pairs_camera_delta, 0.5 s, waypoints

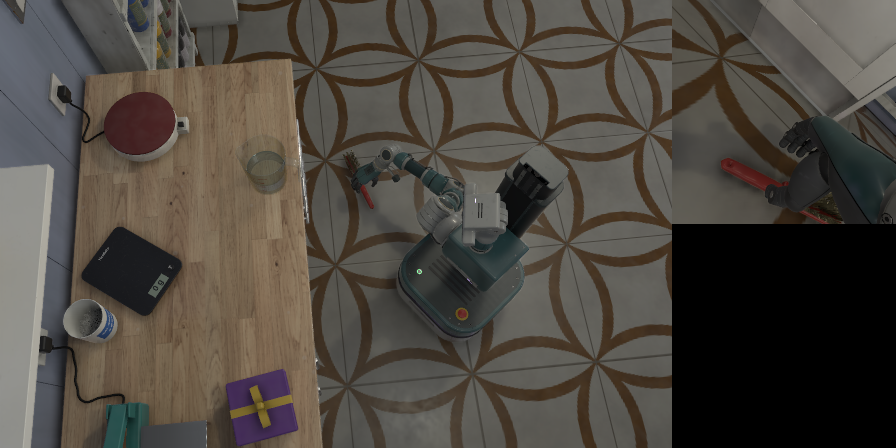R 128 -157 2507, -1 41 91, -93 33 -16, 54, tips 15 12 124, 21 81 126, 4 81 125, -12 81 122, -28 84 109. Camera 2388, -1 -35 -94

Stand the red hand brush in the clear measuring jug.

position x=+10 y=+33 z=+58 rotation rx=-0.2 ry=-0.5 rz=-1.2 grip=-7 thumb thumb_x=+0 thumb_y=+4 thumb_z=+0 index index_x=+0 index_y=-3 index_z=+0 middle middle_x=+0 middle_y=-3 middle_z=+0 ring ring_x=+0 ring_y=-3 ring_z=+0 little little_x=+0 little_y=-3 little_z=+0
